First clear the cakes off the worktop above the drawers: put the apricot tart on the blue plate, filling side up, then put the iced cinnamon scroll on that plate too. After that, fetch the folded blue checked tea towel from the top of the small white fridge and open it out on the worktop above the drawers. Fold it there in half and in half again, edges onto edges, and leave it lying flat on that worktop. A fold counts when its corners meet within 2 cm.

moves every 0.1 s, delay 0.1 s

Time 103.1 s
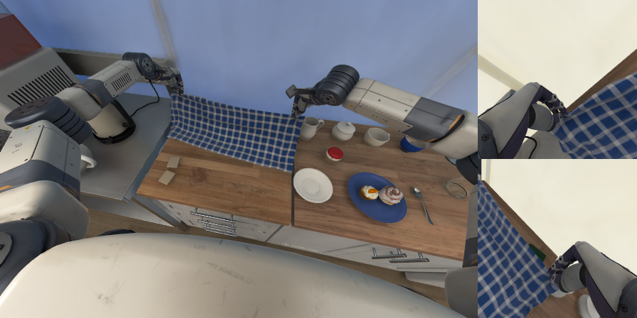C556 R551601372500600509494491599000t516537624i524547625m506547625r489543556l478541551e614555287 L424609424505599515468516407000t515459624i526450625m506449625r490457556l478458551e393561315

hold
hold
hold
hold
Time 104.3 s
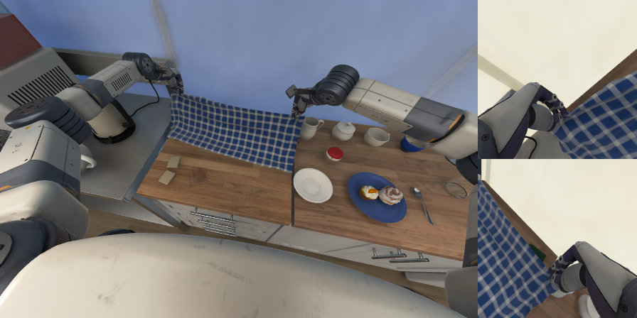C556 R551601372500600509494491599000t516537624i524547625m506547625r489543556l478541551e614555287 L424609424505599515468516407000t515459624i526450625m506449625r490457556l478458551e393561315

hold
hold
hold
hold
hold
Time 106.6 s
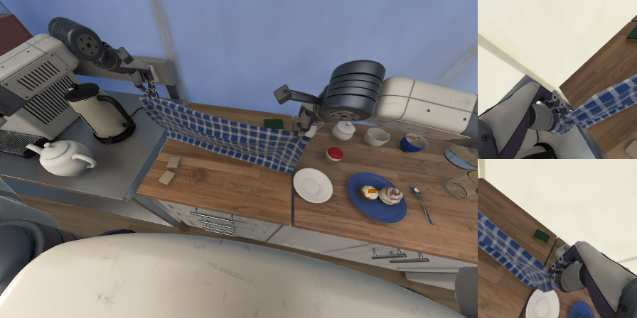C556 R541584331501600500518500598000t516537624i524547625m506547625r489543556l478541551e616546284 L413584380499600499468499405000t515459624i526450625m506449625r490457556l478458551e367549287

R494481468 L494480470
R495476473 L495476474
R495473478e499475498 L496472479
R496470482e498467495 L496471482
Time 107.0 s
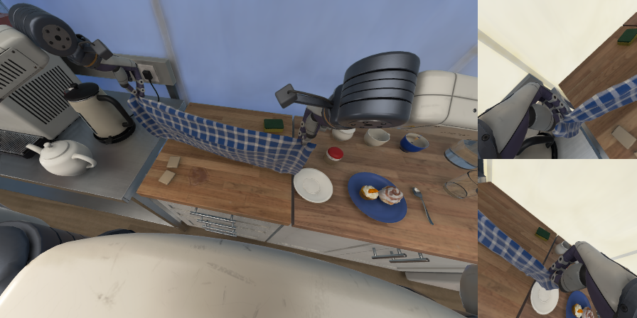C556 R539577320501600500518500598000t516537624i524547625m506547625r489543556l478541551e616539284 L411577369500600500468499405000t515459624i526450625m506449625r490457556l478458551e363548278

R497470484e498464492 L496470485
R497474487e498468491 L497474487
R498479490e499477492 L499479490
R499488495e499488496 L499488494
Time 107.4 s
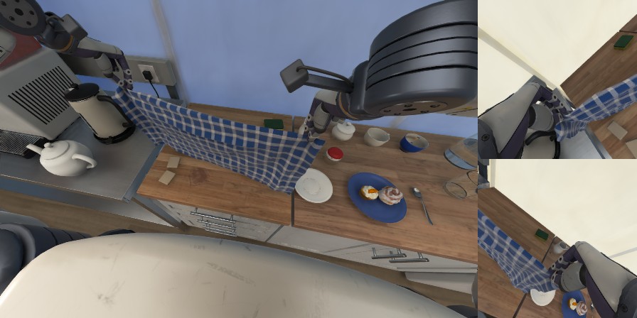C556 R538566314501600500518500598000t516537624i524547625m506547625r489543556l478541551e616527281 L410566363500600499468499405000t515459624i526450625m506449625r490457556l478458551e362546275

hold
L500500501
hold
hold
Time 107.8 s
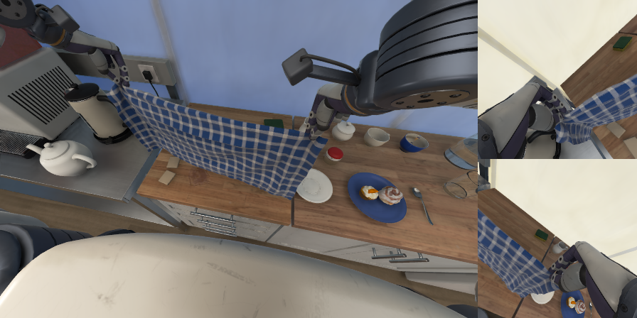C556 R537563312501600500518500598000t516537624i524547625m506547625r489543556l478541551e615524280 L410563361500600499468499405000t515459624i526450625m506449625r490457556l478458551e362546274

hold
hold
hold
hold
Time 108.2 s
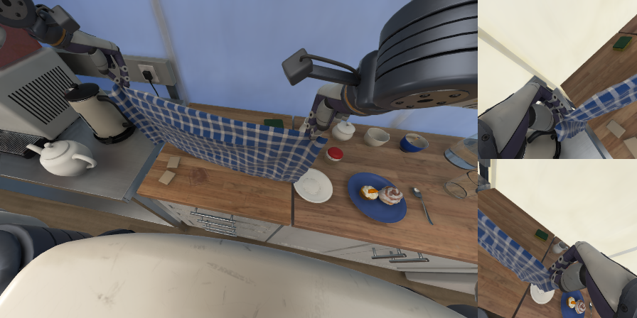C556 R537563312501600500518500598000t516537624i524547625m506547625r489543556l478541551e615524280 L410563361500600499468499405000t515459624i526450625m506449625r490457556l478458551e362546274

hold
hold
hold
hold
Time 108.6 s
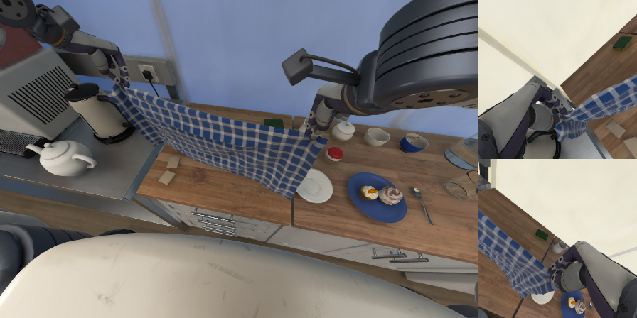C556 R537563312501600500518500598000t516537624i524547625m506547625r489543556l478541551e615524280 L410563361500600499468499405000t515459624i526450625m506449625r490457556l478458551e362546274

hold
hold
hold
R500500501 L500500501
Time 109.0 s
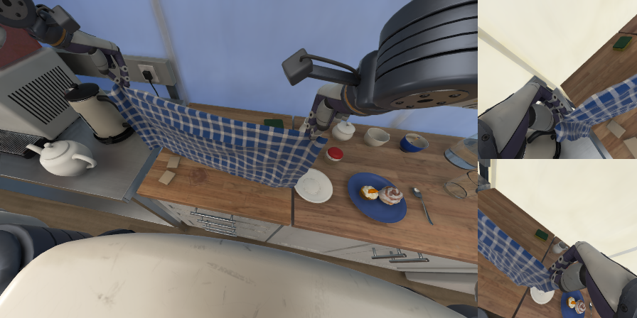C556 R537563312501600500518500598000t516537624i524547625m506547625r489543556l478541551e615524280 L410563361500600499468499405000t515459624i526450625m506449625r490457556l478458551e362546274

R502501508 L502501509
R504503517 L504503518
R506508525 L506508524
R506513528 L507513528
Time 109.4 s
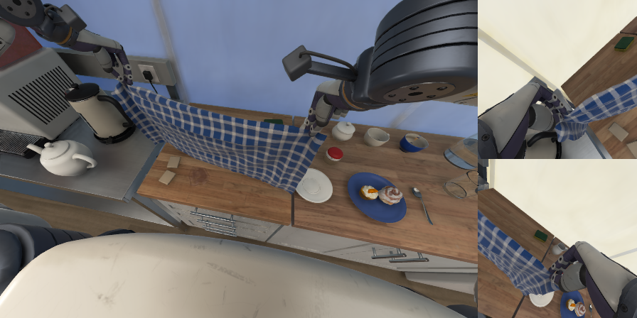C556 R538563315501600500518500598000t516537624i524547625m506547625r489543556l478541551e616525281 L411563365500600499468499405000t515459624i526450625m506449625r490457556l478458551e363546278

R507515530 L507515530
R507513532501499501500 L507514532e512498522
R508511534501498500500 L508511533
R508509535501497500500 L509508535
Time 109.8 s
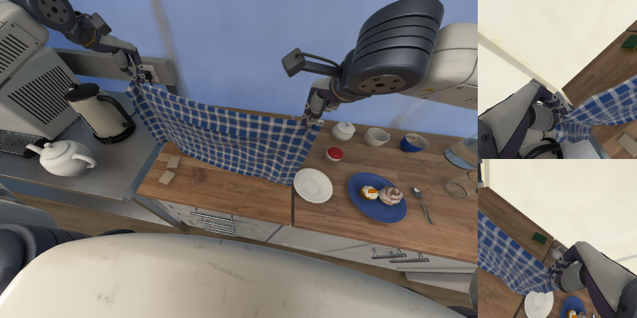C556 R540568327501600499518501598000t516537624i524547625m506547625r489543556l478541551e616530281 L413569376500600498467498405000t515459624i526450625m506449625r490457556l478458551e367546286

R508512535500496500500 L509511536501500500500
R508516535500496500500 L508517536502500500500
R507524532500495500500 L507525533503500500500
R506531528501494500500 L507531530504500499500
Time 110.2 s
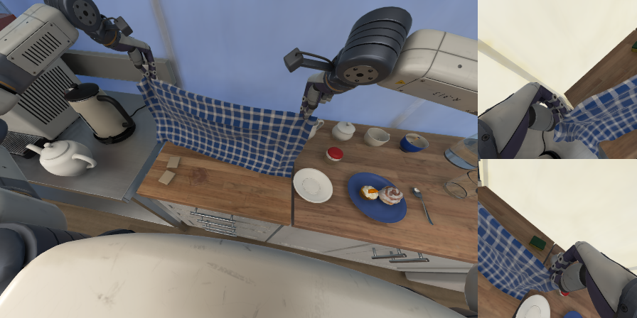C556 R544574342501600499512501599000t516537624i524547625m506547625r489543556l478541551e616535283 L417574392500600500467500405000t515459624i526450625m506449625r490457556l478458551e373546296

R505536525501494500500 L506535527504500499500
R505537524501495501500 L506537526504500499500
R505538523501495501500 L506538525504500499500
R505538521501494500500 L505538524504500499500e511513510
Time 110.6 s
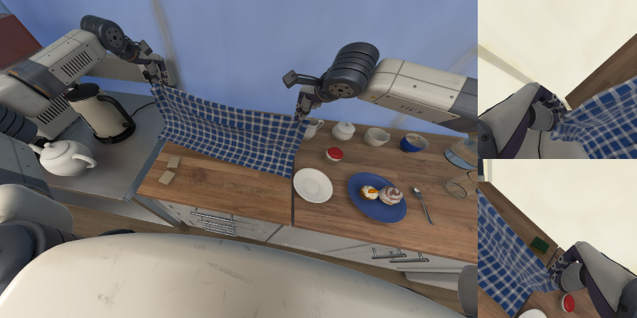C556 R546588353500600500505500600000t516537624i524547625m506547625r489543556l478541551e616542284 L419588403501600504467505406000t515459624i526450625m506449625r490457556l478458551e378551303

R504538519500494500500 L505538521504499499500e511512510
R503538517500494500500 L505538520503500499500e513512511
R503539515500495500500 L504539518503500499500
R504539514501495500500e497516502 L504539517503500499500
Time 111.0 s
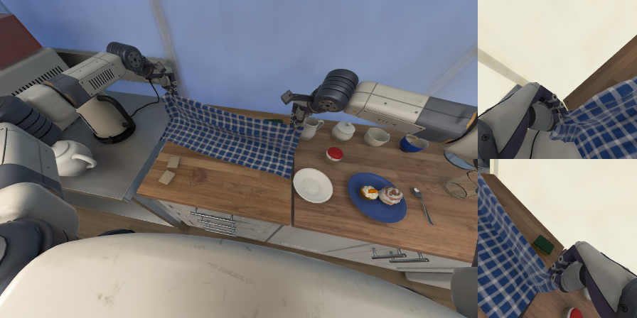C556 R547601359501600499497501600000t516537624i524547625m506547625r489543556l478541551e615550286 L421602411502600508468508406000t515459624i526450625m506449625r490457556l478458551e383556307

R504539514501495500500e496515503 L504540516
R503538513501495500500 L504538516502500499500
R502537512500496500500 L503537514
R502535510500497500500 L502535513502500500500
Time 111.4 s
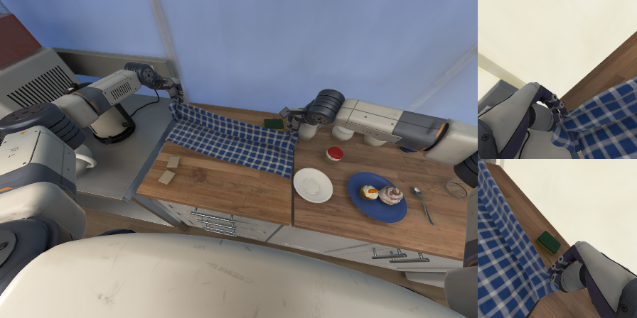C556 R548618365501600500490500599000t516537624i524547625m506547625r489543556l478541551e614556287 L423619418504599511468512406000t515459624i526450625m506449625r490457556l478458551e390563312

R502533507500498500500 L502532510
R502529505 L502529508
R501524503 L501524506
R501520502 L501520504
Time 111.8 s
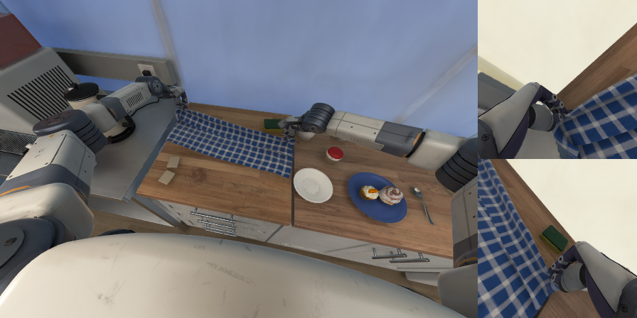C556 R549631368501600500487501599000t516537624i524547625m506547625r489543556l478541551e611562288 L424631422504599512467513406000t515459624i526450625m506449625r490457556l478458551e397570315

R501512501 L500512502
hold
R499500500
hold
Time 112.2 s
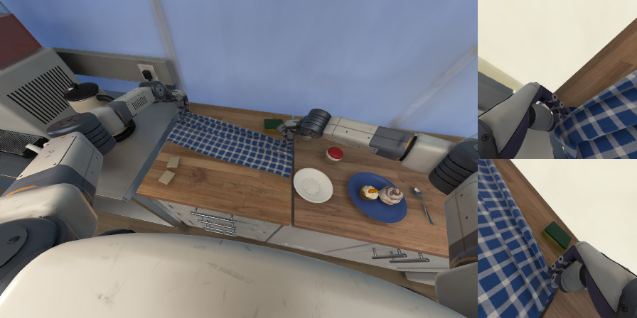C556 R549635369501600500487500599000t516537624i524547625m506547625r489543556l478541551e610565288 L424635423504599512468513406000t515459624i526450625m506449625r490457556l478458551e400573316

hold
hold
hold
Rt503531486i494486493m499487492 Lt504471486i495510495m498513492
Rt501516493i498498498m500499497r500499503l501499503 Lt502486494i497501498m499502497r500501502l501501502
